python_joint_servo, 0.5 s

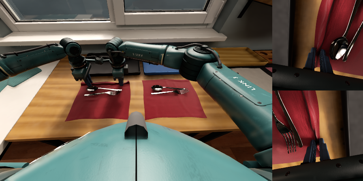R joints 83 -5 -91 60 -96 86 -26, 495 83 13, 0 -1 -100, 100 3 0, 10. L joints 80 50 -88 93 84 -85 -45, 491 262 13, 0 0 -100, -100 -3 0, 13. Torso joints 310. Base. Head 0 52. Camera 104 0 432, 62 0 -78, 0 -100 0
right.servo_j([1.441, -0.093, -1.596, 1.051, -1.682, 1.499, -0.448])
right.gripper.move(0.010)
left.servo_j([1.399, 0.872, -1.534, 1.627, 1.458, -1.482, -0.779])
left.gripper.move(0.013)
torso.move(0.310)
base.move(0.000, 0.000, 0.000)
head.move(0.001, 0.899)

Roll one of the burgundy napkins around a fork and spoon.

right.servo_j([1.437, -0.097, -1.599, 1.042, -1.682, 1.496, -0.453])
right.gripper.move(0.004)
left.servo_j([1.392, 0.875, -1.536, 1.630, 1.456, -1.476, -0.779])
left.gripper.move(0.003)
head.move(0.001, 0.898)
